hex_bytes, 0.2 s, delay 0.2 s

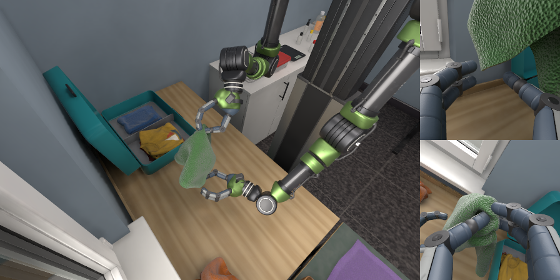R -5 500 461, -65 50 -57, -75 -51 41, 2, tips 0 -8 140, 12 10 144, -12 12 145. L 6 722 386, -99 -11 -7, -7 0 100, 35, tips 0 26 145, 12 -25 146, -12 -26 147. Base. Camera 942, 3 77 64, 100 -3 0

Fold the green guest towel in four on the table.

800800800800800800FFF800800800800800800800800800800800800800800800B9B800800800800800800800800800800800800
